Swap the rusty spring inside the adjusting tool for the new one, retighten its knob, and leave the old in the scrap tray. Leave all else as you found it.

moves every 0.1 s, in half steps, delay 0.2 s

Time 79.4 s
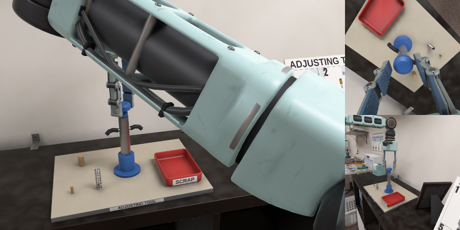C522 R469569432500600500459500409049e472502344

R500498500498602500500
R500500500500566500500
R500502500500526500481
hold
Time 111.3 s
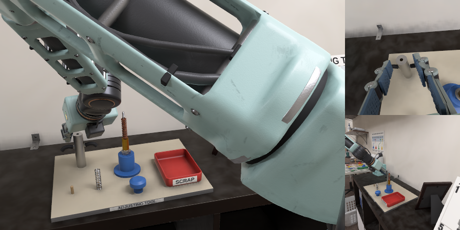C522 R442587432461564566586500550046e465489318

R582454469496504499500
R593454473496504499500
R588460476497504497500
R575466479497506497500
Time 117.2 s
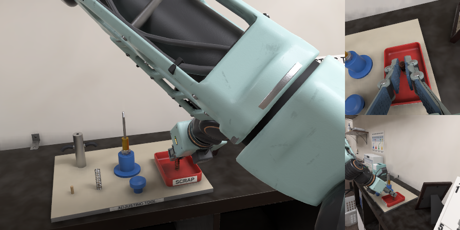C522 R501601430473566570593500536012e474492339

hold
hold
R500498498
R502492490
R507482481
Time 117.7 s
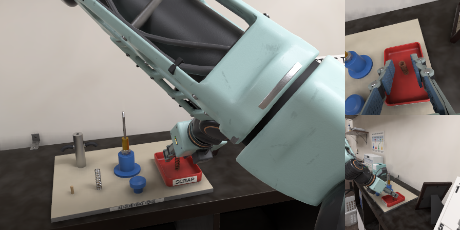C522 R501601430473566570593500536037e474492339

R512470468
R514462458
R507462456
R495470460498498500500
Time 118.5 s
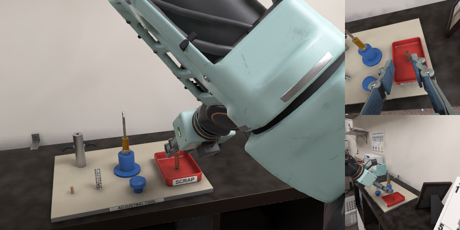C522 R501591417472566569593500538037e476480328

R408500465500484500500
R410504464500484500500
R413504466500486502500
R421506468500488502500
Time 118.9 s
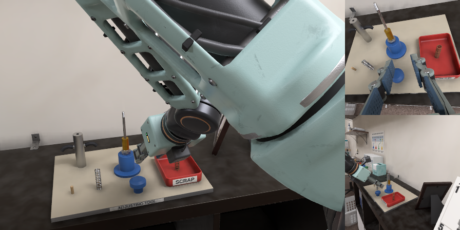C522 R483590409465566566588499547037e473478316

R435508478500488500500
R451512488500492500500
R467514500
R482512506500498500500
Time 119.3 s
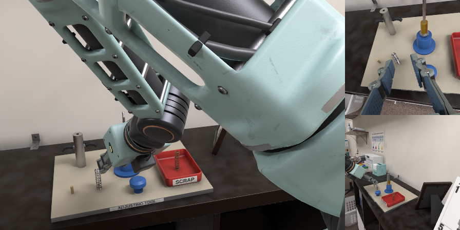C522 R466592403459566563583500555037e470478308

R494506507
hold
hold
hold
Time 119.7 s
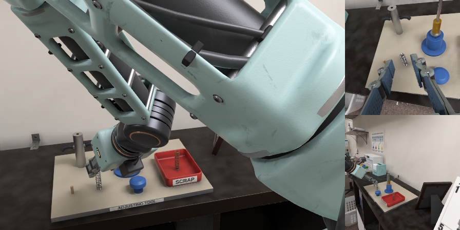C522 R461594403458566562582500557037e468480308

R494510509
R487520518
R484528525
R481530528
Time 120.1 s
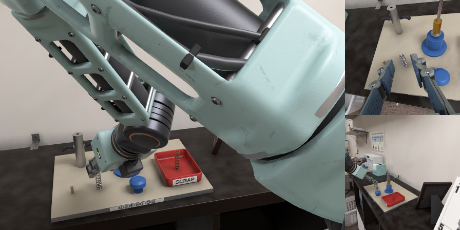C522 R460596405458566562582500557037e467481309

R484526525
R488518516500500500472
R496510507
R497504503
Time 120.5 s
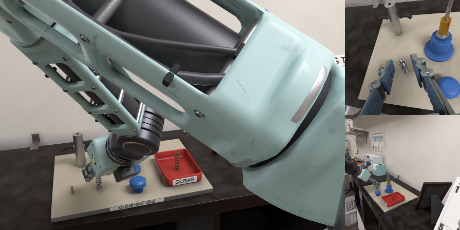C522 R457602410457566562582500557037e464488313

hold
hold
hold
R500486500
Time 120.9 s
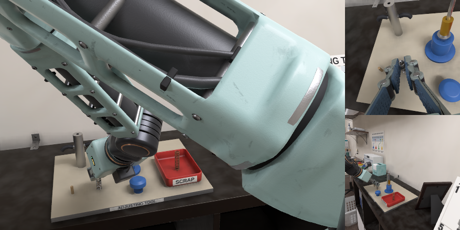C522 R456602411457566562582500557011e463490314

R500468500500500500496
R502450499
R502438500
R505430505498504500500
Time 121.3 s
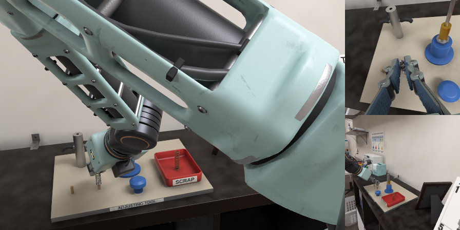C522 R456598411458566562582500557011e465487313

R508420510498506500500
R509408513500510500500
R510402517500512502500
R512400519500512502500
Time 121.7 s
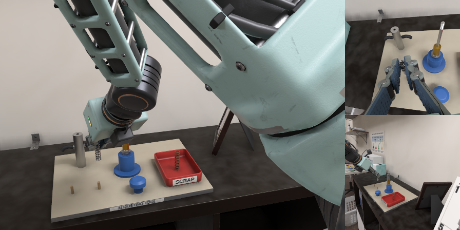C522 R458581412460567563584500554011e476472309

R515406522500510500500
R521424532500508500500
R528444544500506500500
R536468556500504500500
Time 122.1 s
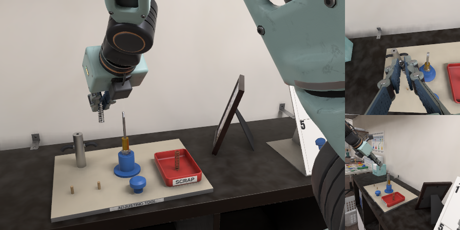C522 R460559417465566566588500547011e496456305

R537490559
R528512544
R518526527502500500500
R505528512
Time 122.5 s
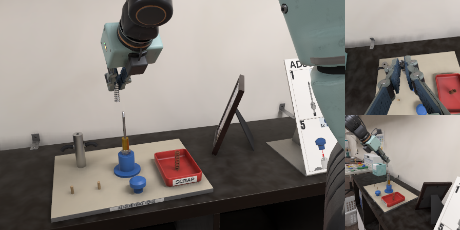C522 R468554428467567567590500545011e507453313

R501526504
hold
R500504500
hold
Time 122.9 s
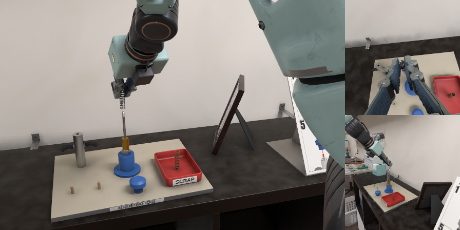C522 R469560431466566567589500545011e500457317

hold
hold
R500504500
R500508500
R500508500
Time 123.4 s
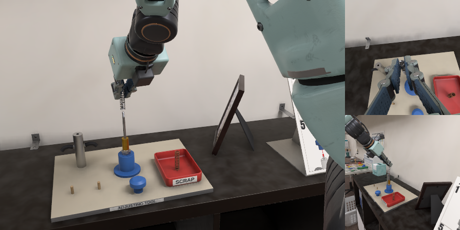C522 R469560431466566567590500545011e500457317

R500508498
R500510498
R498510500
R500510500
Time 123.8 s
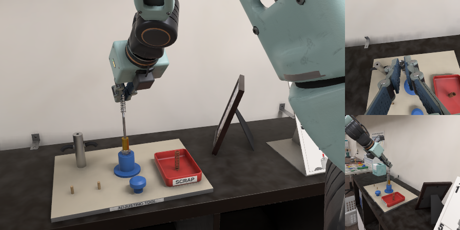C522 R470562431467566567590500545011e498458317

R500510500
R500510500
R500510500
R502510500
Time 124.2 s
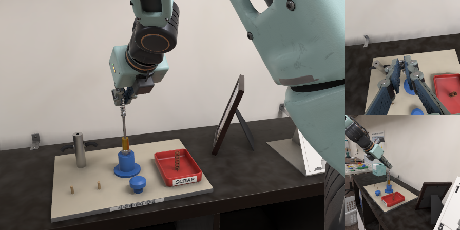C522 R469565431466566567589500545011e496459318

R502508500
R500504500
hold
hold
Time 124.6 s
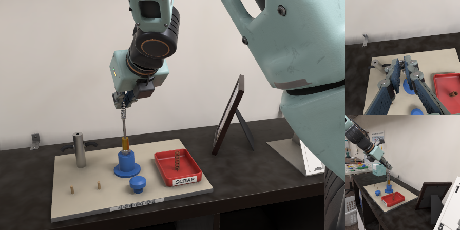C522 R470566431467566567589500545011e494461318

hold
R500512500
R500526500
R500540500
R500544500
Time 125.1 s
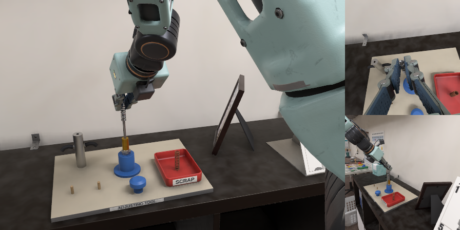C522 R469568431466566567590500545011e493461319

R500538500
R500528500
R500520500
R500516500
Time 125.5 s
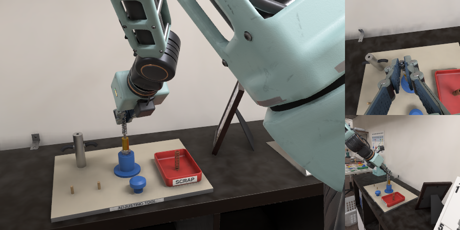C522 R469577430466566567590500545011e485468321

hold
hold
hold
R500502500498500500526
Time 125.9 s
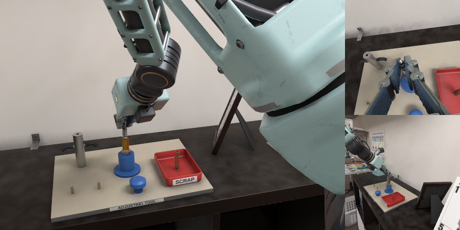C522 R470579430466566567589500545011e483470322

hold
hold
hold
R500500500
hold
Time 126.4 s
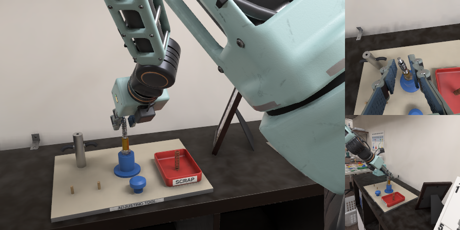C522 R470580430467567567590500545034e483470323

R500500498
R504492491
R508482483
R513472472
R517466463
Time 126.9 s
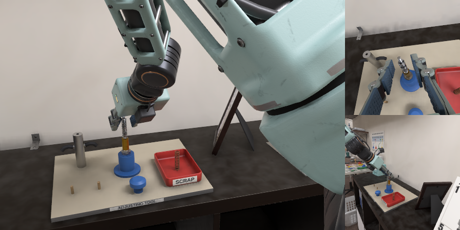C522 R470579430467567567590500545037e484469322

R510470466
R500480475500500500508
R478496488500498500500
R459508498502496500500
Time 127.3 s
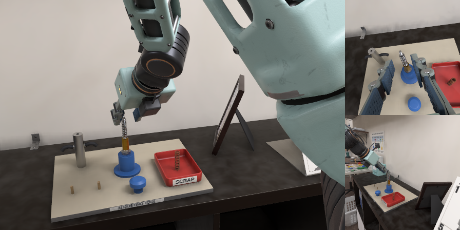C522 R473572423466566567590500545037e490462315

R438520508502496500500
R423526512502496500500
R418530515502494500500
R421530514502494500500
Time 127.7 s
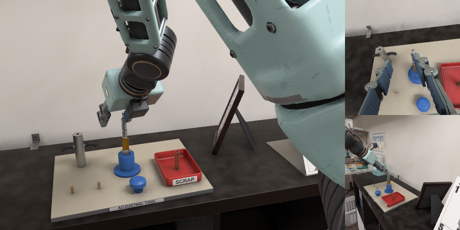C522 R464573422465566567588500547045e486464314

R434530517502496500500
R453526517
R475520517501498502500
R488514514
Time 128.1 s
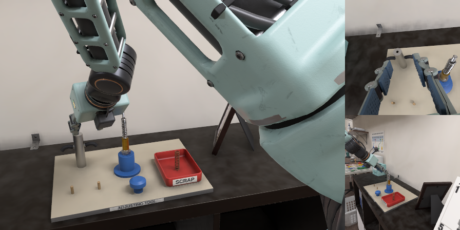C522 R448580425462565566587500550045e476473316

R496506509
hold
hold
hold
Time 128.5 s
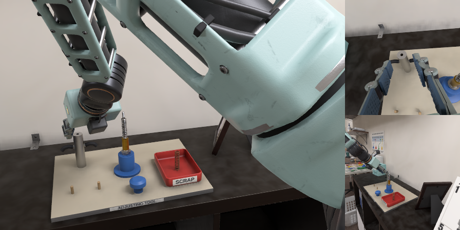C522 R444584428461564566586500550045e473478318

R494508509
R489518520
R483528529
R482532533
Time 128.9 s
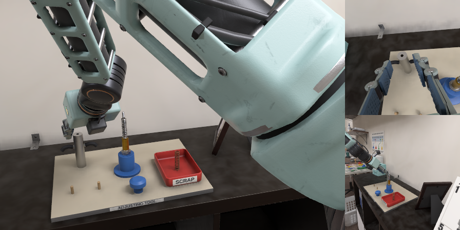C522 R443585429461564566586500550045e473478319

R485526527
R489518518500500500468
R494508509
hold
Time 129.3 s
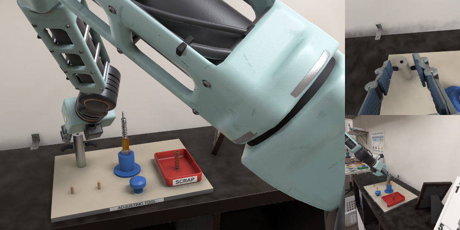C522 R439591436461564566586500550045e470485324

hold
R500500500
hold
hold
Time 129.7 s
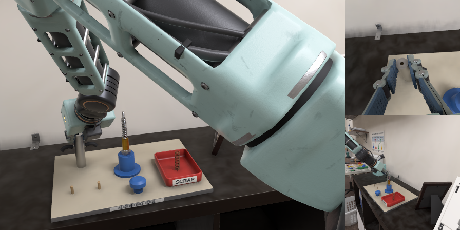C522 R439592436461564566586500550023e470487326

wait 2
R500484500
R500468500
R502446500
R502428500
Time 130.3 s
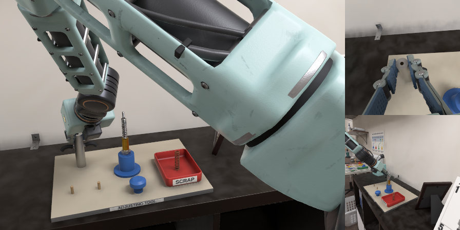C522 R439591436461564566586500550023e470486325

R507414498
R514408495
R520404495498500500500
R522404495
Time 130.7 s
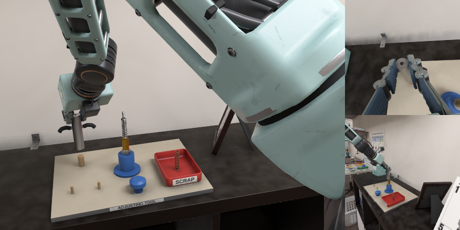C522 R439576436461564566586500550023e480474324

R521422497
R515450497
R512458501502498500500e540480495
R513460499e503488472
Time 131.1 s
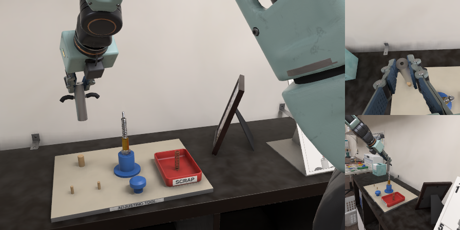C522 R444556435462565566587500550023e501459324

R514464493e490492465
R537462491e512484466
R567462488e541474469
R582474483e559472477
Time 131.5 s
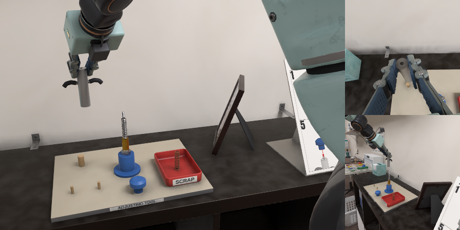C522 R447547435461564566586500551023e505456320

R584494484e563478487
R567514488e546488497
R547528491e525496506
R524540494e501502515
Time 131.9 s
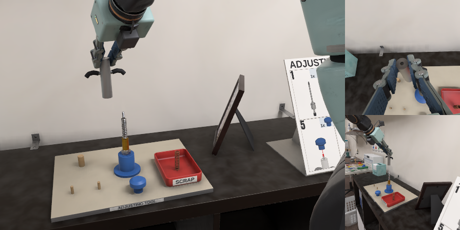C522 R463542432461564566586500551023e516450315

R509548498e479510518
R502540500e472512514
R500530498
R500512500500502500500
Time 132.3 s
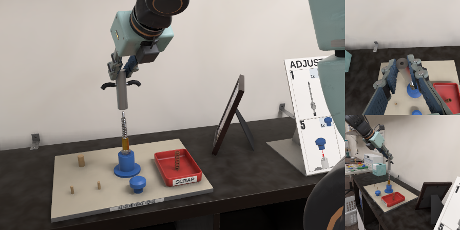C522 R470550431461564566586500551023e518451317

R500504500
hold
hold
R500500500
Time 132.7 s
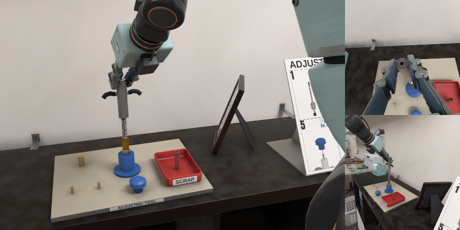C522 R470554430462564566586500550023e514452318

R500502500
R500510500
R498518500
R498528500
R502534500502500500500
